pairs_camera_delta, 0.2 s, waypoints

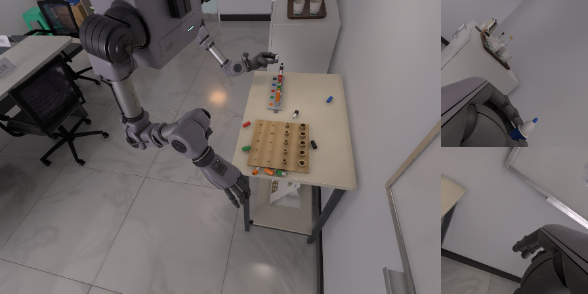R 28 121 730, 10 63 77, 87 31 -37, 96, tips 15 -12 123, 26 105 124, 5 106 125, -16 106 122, -40 102 103. L 290 -461 1246, 97 17 -15, -23 77 -60, 14, tips 15 -32 124, 22 -61 125, 5 -61 126, -12 -43 56, -28 -40 51. Base. Camera 849, -10 -63 -77

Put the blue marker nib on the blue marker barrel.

R: position x=+0 y=+0 z=+0 | L: position x=+9 y=+11 z=-2 rotation rx=+0.6 ry=-0.3 rz=+0.1 grip=-14 thumb thumb_x=+2 thumb_y=-15 thumb_z=-4 index index_x=-1 index_y=+7 index_z=-2 middle middle_x=+0 middle_y=+8 middle_z=-3 ring ring_x=+0 ring_y=+0 ring_z=+0 little little_x=+0 little_y=+1 little_z=+0
